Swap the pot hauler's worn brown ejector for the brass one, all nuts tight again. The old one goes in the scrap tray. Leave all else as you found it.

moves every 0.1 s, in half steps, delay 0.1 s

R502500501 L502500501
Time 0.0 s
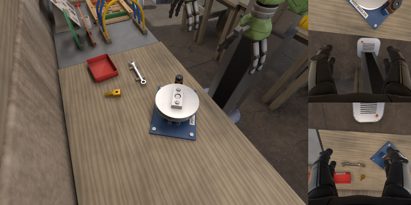C553 R531586433500600500551500414126t518426647i518574647m482574647r482426647e584551482 L575588368500600500449500586126t518574647i518426647m482426647r482574647e640552400

B503502500
B512507499
B524513498
B535519498
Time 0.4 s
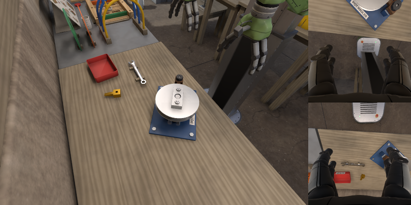C553 R529586428500600499550500414126t518426647i518574647m482574647r482426647e581551477 L572588364500600499449500586126t518574647i518426647m482426647r482574647e637552395

B543524497
B550528497
B554530496
B555530496
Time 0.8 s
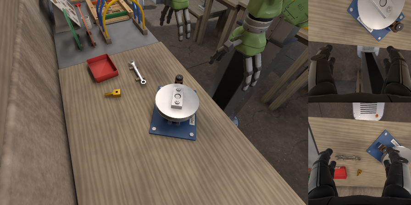C553 R516586409500600500550500413126t518426647i518574647m482574647r482426647e569551457 L559589344500600500450500587126t518574647i518426647m482426647r482574647e624552375

R503498504 B552529496
L504496506 B547526497
B539522498
B530517498
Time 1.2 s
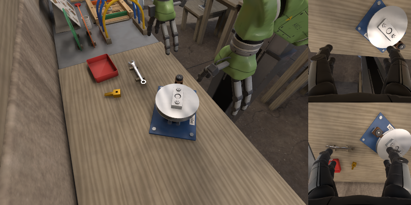C553 R503586388500600500549500413126t518426647i518574647m482574647r482426647e558551438 L545589322500600501451500587126t518574647i518426647m482426647r482574647e612552355

B520511499
hold
hold
hold
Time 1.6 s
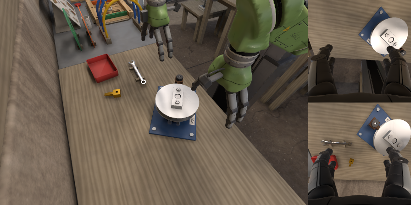C553 R501586385500600500549500413126t518426647i518574647m482574647r482426647e555551434 L543589319500600500451500587126t518574647i518426647m482426647r482574647e609552350

hold
hold
hold
hold
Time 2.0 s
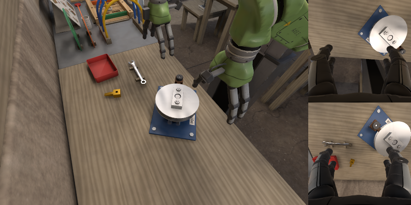C553 R501586386500600500549500413126t518426647i518574647m482574647r482426647e554551433 L543588320500600500451500587126t518574647i518426647m482426647r482574647e609552350

hold
hold
hold
hold
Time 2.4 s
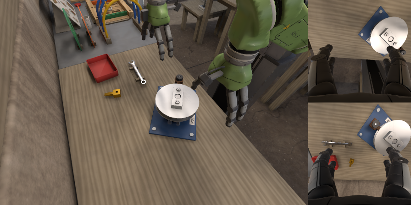C553 R501586385500600500549500413126t518426647i518574647m482574647r482426647e554551433 L543588320500600500451500587126t518574647i518426647m482426647r482574647e609552350

hold
hold
hold
hold
